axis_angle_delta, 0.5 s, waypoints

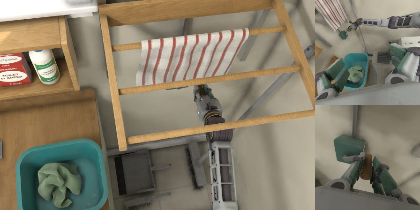R 818 -601 150, 94 1 -35, 0 -100 -3, 23. L 340 7 416, 29 -77 -57, -94 -35 -2, 112. Camera 184 -238 1428, 42 -13 -90, -18 -98 6

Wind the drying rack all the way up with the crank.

right position: -0.1 1.4 -10.1; rotation: -0.14 0.99 -0.04 10.8; gripper: 0.0
left position: 0.2 -0.2 0.0; rotation: 0.67 0.59 0.45 0.1
